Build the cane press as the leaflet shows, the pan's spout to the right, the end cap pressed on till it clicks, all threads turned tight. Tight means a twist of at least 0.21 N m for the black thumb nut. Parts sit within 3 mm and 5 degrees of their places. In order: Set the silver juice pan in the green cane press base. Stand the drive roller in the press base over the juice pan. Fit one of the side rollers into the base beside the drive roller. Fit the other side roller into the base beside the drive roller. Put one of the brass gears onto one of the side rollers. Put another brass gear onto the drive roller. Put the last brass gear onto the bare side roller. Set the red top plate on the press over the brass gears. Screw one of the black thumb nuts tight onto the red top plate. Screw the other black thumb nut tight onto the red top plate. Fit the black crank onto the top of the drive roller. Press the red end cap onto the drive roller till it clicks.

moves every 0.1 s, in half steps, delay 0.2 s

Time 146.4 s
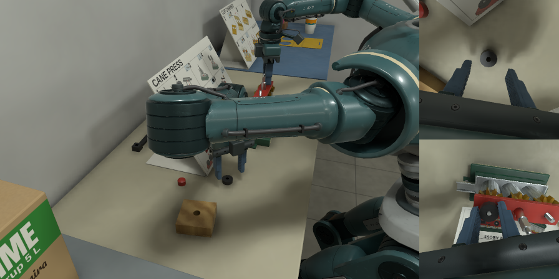C533 R544605494500600500469500405028e614547521 L508633413500600500592500540055e487555345

R500500500498616501500
R500500500498616501500e500484496
R500500500499616503500
R500500500501616502500
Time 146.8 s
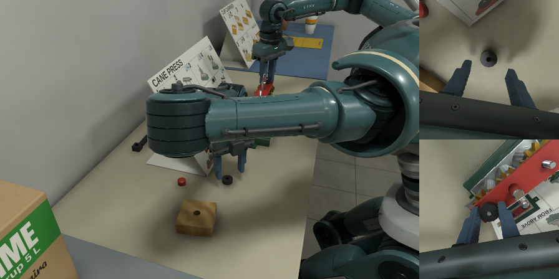C533 R544605494501600500408501461028e614544520 L508633413500600500592500540055e487555345

R500500500501616502500
R500500500499592503500
R500500500499546503500
R501500502500516500500
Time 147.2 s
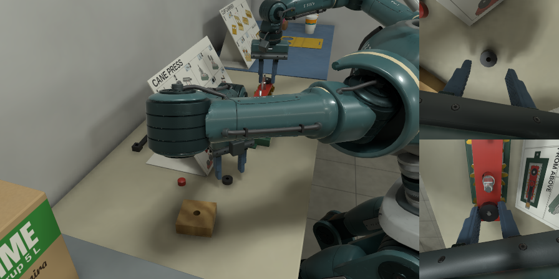C533 R544605494500600500407500537029e614542519 L508633413500600500592500540055e487555345

hold
hold
hold
R500500500500502500512
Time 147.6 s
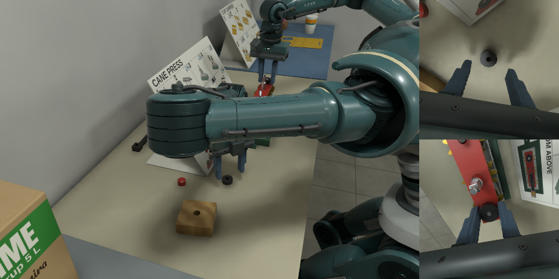C533 R544605494500600500410500543029e614542519 L508633413500600500592500540055e487555345

hold
R500500500
hold
R500496500 L498502501
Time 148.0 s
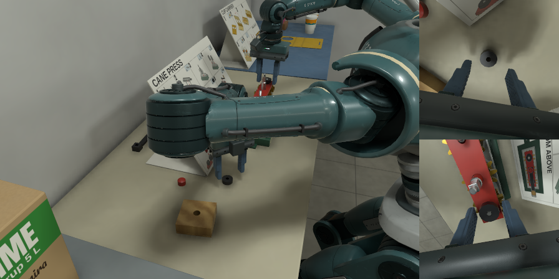C533 R544605494500600500410500543041e614542519 L508633413500600500592500540055e487555345

R500472500 L496510506
R503448501500498500500 L493520509
R508434505500484500500 L492524507500498500500e496518512
R518436508500468500500 L495524504e497522503
